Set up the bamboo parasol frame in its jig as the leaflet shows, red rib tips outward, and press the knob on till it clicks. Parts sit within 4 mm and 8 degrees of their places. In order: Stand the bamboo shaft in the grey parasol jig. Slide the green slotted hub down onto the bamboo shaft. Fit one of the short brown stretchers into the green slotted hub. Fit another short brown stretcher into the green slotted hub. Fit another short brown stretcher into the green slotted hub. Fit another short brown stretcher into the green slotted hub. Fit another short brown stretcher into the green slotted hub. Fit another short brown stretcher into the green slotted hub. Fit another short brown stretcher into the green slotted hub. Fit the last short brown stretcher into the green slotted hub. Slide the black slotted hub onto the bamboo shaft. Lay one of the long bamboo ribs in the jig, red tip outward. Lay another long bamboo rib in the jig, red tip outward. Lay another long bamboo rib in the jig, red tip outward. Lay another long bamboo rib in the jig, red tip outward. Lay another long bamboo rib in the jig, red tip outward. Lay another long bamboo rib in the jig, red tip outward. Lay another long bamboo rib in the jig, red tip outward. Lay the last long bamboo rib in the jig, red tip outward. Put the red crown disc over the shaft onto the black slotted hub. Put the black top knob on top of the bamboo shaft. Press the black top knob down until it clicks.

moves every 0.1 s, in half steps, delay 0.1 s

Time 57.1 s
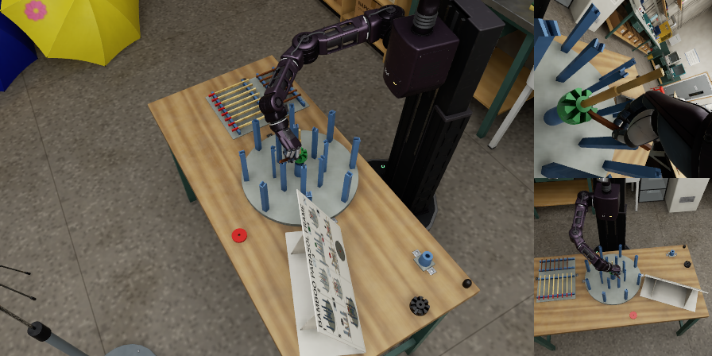C554 R502790479483596478579500439003t513530605i520546605m505545605r492534551l482534546e519737559

hold
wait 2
R501502499
R501506499
R503506500
R503504500t500504499i499498500m500498500
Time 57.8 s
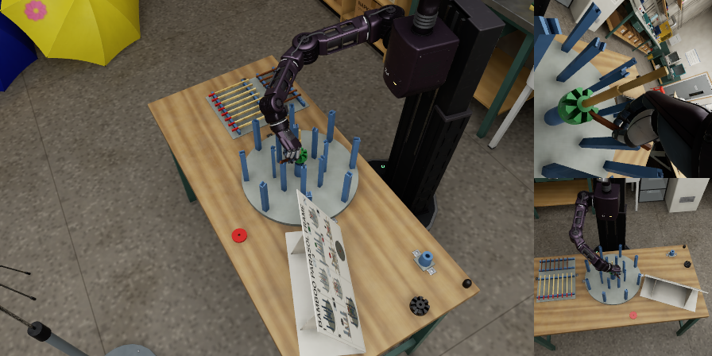C554 R502791479483596478579500439003t513530605i520546605m505545605r492534551l482534546e519738559

R503502500t500501500i500499500m500499500
Rt500499500i500501500m500501500
Rt500497500i500503500m500503500
Rt500495500i500506500m500505500
Ri500506500m500506500r500500502l500500501
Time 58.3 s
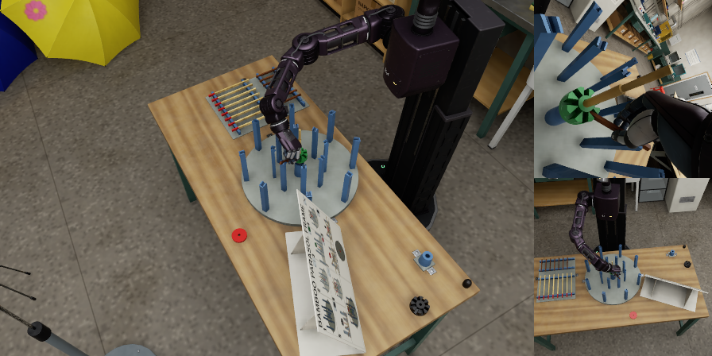C554 R502791479483596478579500439007t513528605i520548606m505548606r492534551l482534546e519738559

Rt500498500r500499502l500499502
Rr500499503l501499502
Rr500500502l501499502
Rr500500502
Rl500500502
Rr500500501
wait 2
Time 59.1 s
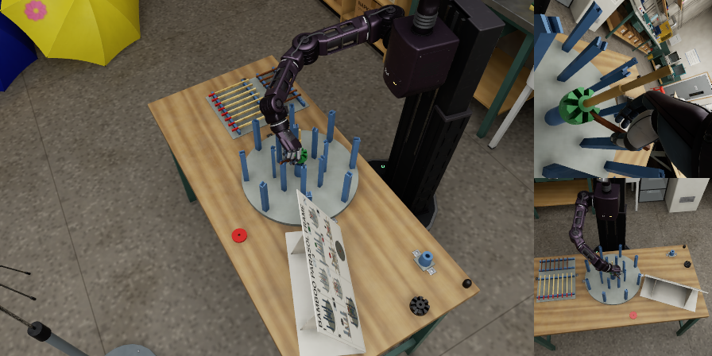C554 R502791479483596478579500439015t513525605i520553606m505553606r492534555l482533550e519738559

Re500488500
Re499480496
Re500470494
hold
Re501480496
hold
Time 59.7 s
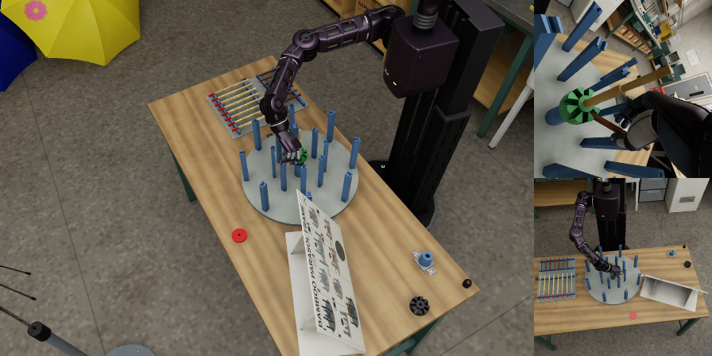C554 R502791479482596478579500439015t513525605i520553606m505553606r492534555l482533550e519734558

hold
hold
R503476500
R503450500
R503420503e496468516
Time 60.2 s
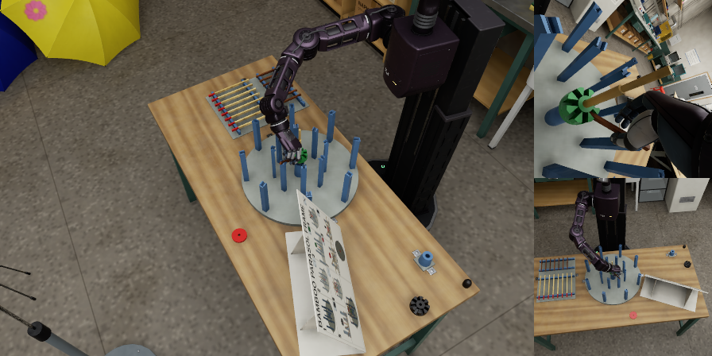C554 R502790479483596478579500439015t513525605i520553606m505553606r492534555l482533550e519732558

R501404510e497456523
R501398533499504501500
R504406555497506503500
R507430583494510503500
R507458600494510503500e498466620
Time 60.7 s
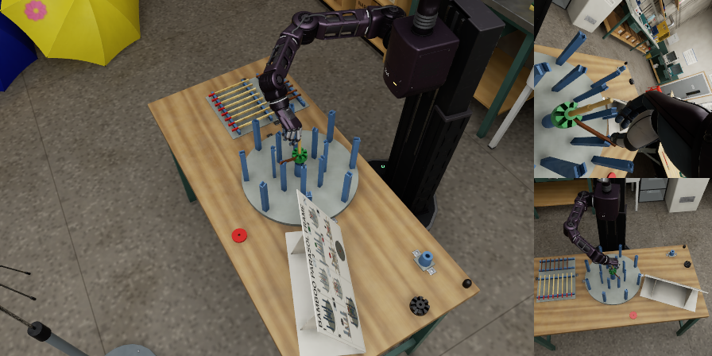C554 R502768485481596478578501437015t513525605i520553606m505553606r492534555l482533550e518720567

R507492612494512503500e504482623
R507518612496512504500e512498623
R508532610496512504500e520510619
R508538610496510504500e528516616
R507538609497510503500e535518609
